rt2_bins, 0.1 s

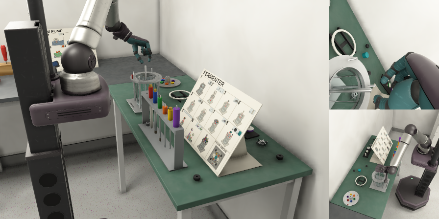R 396 409 248, 16 -46 -87, 98 16 10, 13, tips 15 28 124, 15 67 125, 6 43 74, -10 40 66, -21 39 60. Base. Camera 33 -1090 711, 27 86 -43, 96 -30 0

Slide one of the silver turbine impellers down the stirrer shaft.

0 128 128 128 128 128 128 149 128 118 128 128 137 128 128 128 128 128 128 128 128 128 128 128 128 128
